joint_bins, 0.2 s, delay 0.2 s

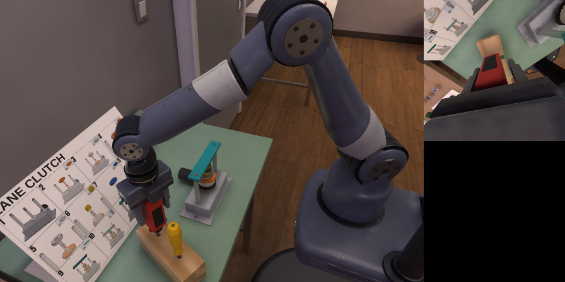R joints -30 42 76 0 62 54, 494 251 965, -1 -1 -100, -41 -91 1, 62. Torso joints 532. Base. Camera 181 584 1533, 32 -70 -64, -92 -40 -3

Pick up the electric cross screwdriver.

128 128 128 128 128 128 19 128 128 128 128
